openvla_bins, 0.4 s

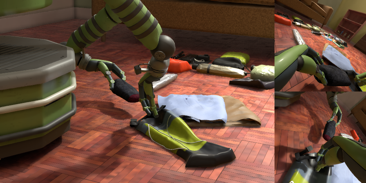R 50 68 1539, 15 96 25, -44 -17 88, 9, tips 10 25 149, 23 49 144, 6 50 144. L -74 -25 1744, 54 70 -46, -76 16 -63, 32, tips 12 -10 146, 24 -56 145, 6 -57 146. Camera 552, 3 -96 -29

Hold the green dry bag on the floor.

128 128 128 128 128 128 49 127 123 128 128 128 128 128 128 128 128 128 128 128 128 128 36 128 128 128 128 128 128 128 128 128
